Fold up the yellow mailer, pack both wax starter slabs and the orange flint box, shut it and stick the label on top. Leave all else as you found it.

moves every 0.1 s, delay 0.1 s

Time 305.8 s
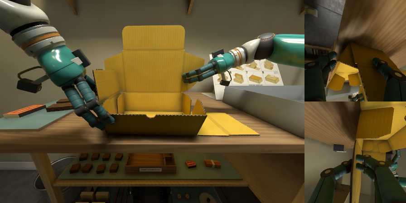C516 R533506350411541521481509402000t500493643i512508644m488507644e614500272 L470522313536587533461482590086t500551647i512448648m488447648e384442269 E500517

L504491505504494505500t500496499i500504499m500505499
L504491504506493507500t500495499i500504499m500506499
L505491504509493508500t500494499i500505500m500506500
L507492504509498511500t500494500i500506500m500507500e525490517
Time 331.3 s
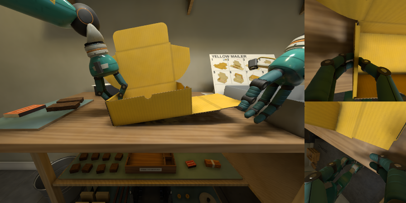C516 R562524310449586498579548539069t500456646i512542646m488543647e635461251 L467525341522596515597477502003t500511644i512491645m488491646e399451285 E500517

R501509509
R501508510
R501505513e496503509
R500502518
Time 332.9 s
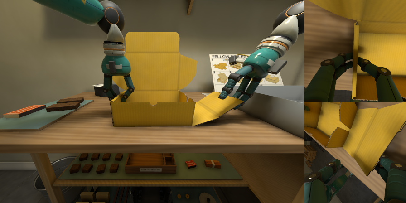C516 R559520325450587499575544549074t500454646i512545646m488545647e629466263 L471525341497599515600503502003t500510644i512490645m488490646e413447292 E500517

R487483498507488498500
R485481497508486497500t500496500i500503500m500503500
R481482498507486496500
R479485500507486495500m500503500
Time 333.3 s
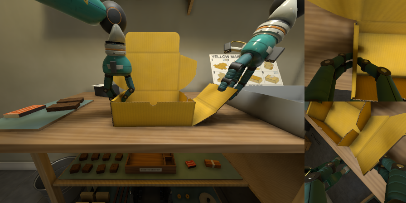C516 R553512324454589499565534568081t500451646i512550646m488547647e626463267 L471525341495599515600504502003t500510644i512490645m488490646e414447292 E500517

R477487502507486495500
R476488502506486494500t500498500i500501501m500503500
R475490502505487492500t500498500e479492523
R474493502504489490500
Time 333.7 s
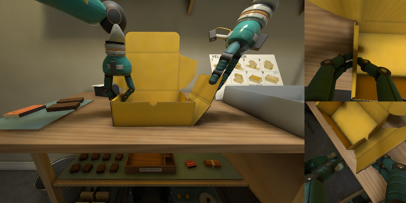C516 R544507324462592499553523582085t500449646i512552647m488550647e621463273 L471525341495599515600504502003t500510644i512490645m488490646e414447292 E500517

R474495503503490488500
R473497503503491487500
R475499503502491488500i500499500
R477500502502490489500i500499499
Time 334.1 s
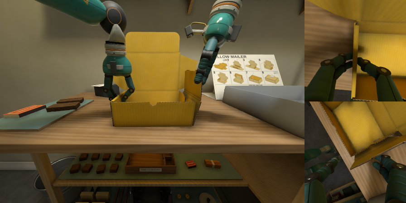C516 R533505325479598499543511589086t500448646i512552647m488551647e609459284 L471525341495599514600504502003t500510644i512490645m488490646e414447292 E500517

R480502502502489490500
R481504502502488491500
R482507501501487493500
R484511500501487494500
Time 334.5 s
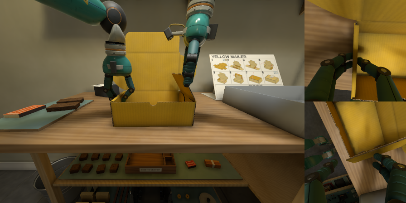C516 R524507325494600499527502596086t500448646i512552646m488551647e594458293 L471525341495599515600504502003t500510644i512490645m488490646e414447292 E500517

R486513501501488495500i500498500
R489515501500490497500
R492517500500491499500
R494519500500492500500i500498501
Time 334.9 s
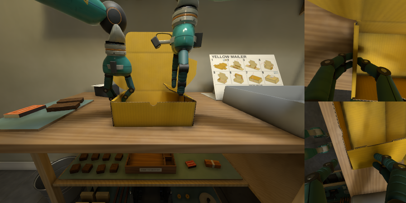C516 R520511325500600500513500599086t500448646i512552646m488551647e588459295 L471525341495599515600504502003t500510644i512490645m488490646e414447292 E500517

R497519500499491500500
R499518500499490500500i500497501
R501516501500489500500i500498500
R502514501500489500500i500501500
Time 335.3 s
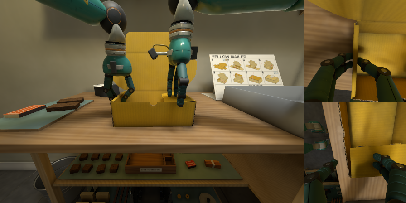C516 R519519325500600500499500600085t500448646i512550647m488551646e587463296 L471525341495599515600504502003t500510644i512490645m488490646e414447292 E500517

R502509501i500501500
R502505500499498500500
R501502501
R501502501
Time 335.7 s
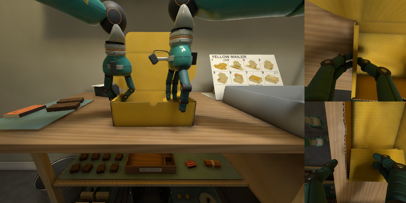C516 R519521325500600500491500600086t500448646i512551647m488551646e588465296 L471525341495599515600504502003t500510644i512490645m488490646e414447292 E500517

R501502501499499500500
R504504502499495500500e503499499
R507507503499489500500t500501500m500499501e505500498 Lt500474486i500528484m500522490
R510508504499482500500i500499500m500499501e506503498
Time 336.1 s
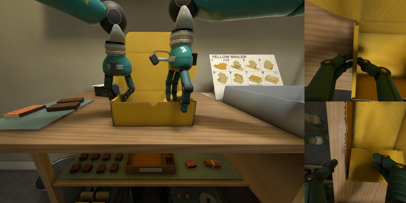C516 R520522326500600500482500598085t500448646i512551647m488550646e589465296 L471525341496599515600504502003t500510644i512490645m488490646e414447292 E500517

R512509506499476500500e508504497
R513508507499473500500e508503497
R513506508500471500500t500504500i500496500m500496500
R513505509500471500500i500496500
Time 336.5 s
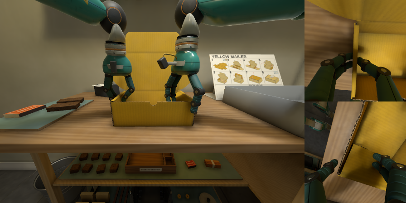C516 R524524327500600500451500587084t500449646i512550647m488550647e591466295 L471525341495599515600504502003t500510644i512490645m488490646e414447292 E500517

R512505509499471500500t500504500i500495500m500496500
R510505511499471500500t500498500i500495500m500495500
R508505513500471500500i500492500m500491500
R507505514500471499500t500500499i500499500m500499500
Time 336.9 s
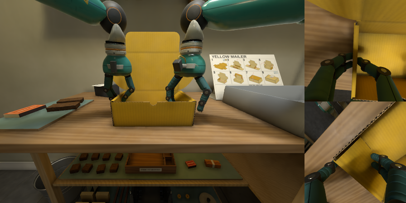C516 R528526331499600500418499558077t500451646i512544647m488546646e593467294 L471525341495599515600504502003t500510644i512490645m488490646e414447292 E500517

R507506513500471499500t500506500i500499500m500498500
R505506512500472500500e497500501
R503505511500474500500t500507500i500496499m500495500e496499502
R502504509500479499500t500506500i500495500m500494501
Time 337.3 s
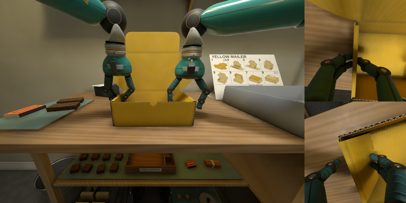C516 R530528336499600500402499518071t500455646i512542647m488545646e592468294 L471525341495599515600504502003t500510644i512490645m488490646e414447292 E500517

R502505507500485499500t500505500i500495500m500494501
R502505507500492500500t500505500i500494500m500494500
R502507508501497500500t500505500i500493500m500494500
R502507508t500504499i500493499m500494499
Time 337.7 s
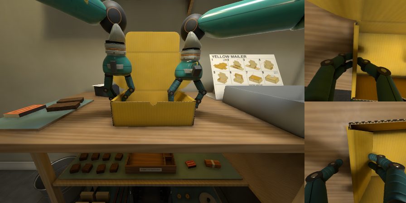C516 R531530339499600500400499499059t500462645i512538647m488538647e591469295 L471525341495599515600504502003t500510644i512490645m488490646e414447292 E500517

R502508507t500504499i500493499m500494499
R501509507t500504499i500493499m500494499
R500508506501500500500t500504500i500494500m500495500
R500505504t500504500i500494500m500495500
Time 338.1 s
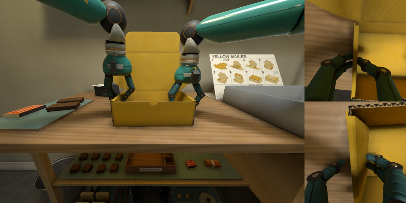C516 R531533342499600501400499499048t500467645i512532646m488533646e590470295 L471525341495599515600504502003t500510644i512490645m488490646e414447292 E500517

R501503502t500503500i500494500m500496500
Rt500504500i500494500m500495500
Rt500505499i500493499m500494499
Rt500506499i500492499m500494499
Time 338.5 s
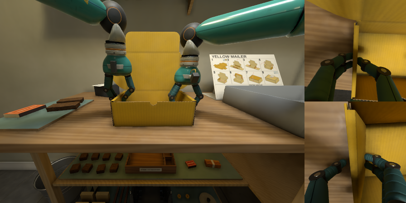C516 R531533342499600501400499498040t500472644i512528646m488529646e590471295 L471525341496599515600504502003t500510644i512490645m488490646e414447292 E500517

Rt500506499i500492499m500493499 L500508500
R501501501t500506499i500491499m500492499
R501502501t500506499i500490499m500492499
R502503501t500506499i500489498m500491499
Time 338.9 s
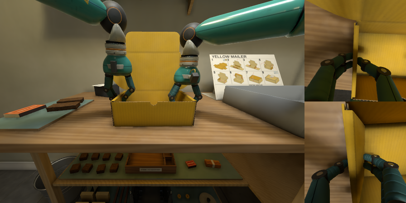C516 R531533342499600501400499498031t500478643i512526646m488526646e590471295 L471525341496599514600504502003t500510644i512490645m488490646e414447292 E500517

Rt500506499i500488498m500490498 Lt500479490i500523487m500518492
R504504501t500506499i500488498m500489498 L500506500t500492497i500509496m500507497
Rt500507498i500487497m500489497 L500505500t500501500i500499500m500499500
R504505501t500508498i500487497 L499503500t500502500i500498500m500498500
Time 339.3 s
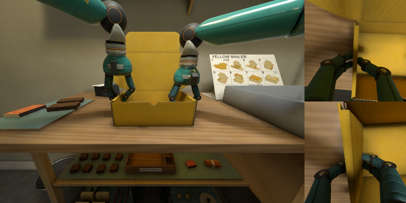C516 R530534342499600502400499498023t500482643i512522646m488522646e590471295 L471525341496599514600504502004t500511644i512489645m488489646e414447292 E500517

Rt500509497m500489497 L499501500t500503500i500498500m500497500
R503505501i500487496m500488497 L499499501t500503500i500496500m500496500
Rt500510496i500486496 Lt500507500i500493500m500492500
Rt500511496i500485496m500487497 Lt500508500i500493501
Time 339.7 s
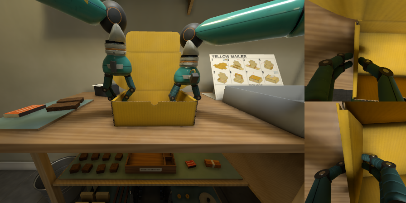C516 R531534342499600502400499498022t500482643i512521646m488521646e590471295 L471525340495599514600505502013t500516645i512486645m488486646e414447292 E500517

Rt500512495 L501499501501500500500i500496501
L501488499503500499500t500510501i500490501m500490501e496488495
Rt500514494i500484495m500486495 L501475497505500498500t500516501i500482501m500482501
L506468494506500498500t500523500i500475500m500476500
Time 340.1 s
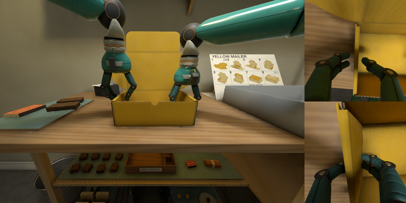C516 R531534342499600502400499498022t500482643i512521646m488521646e590471295 L471519340497598518600503502038t500529646i512474647m488473647e412443290 E500517

Rt500515493i500483494m500485495 L514468492505501498500t500526500i500473500m500473500
L529479490t500527500i500472500m500472500
Rt500517492i500482494m500484495 L544493488t500527500i500472500m500472500
L552502486499500501500t500522499i500478499m500478499
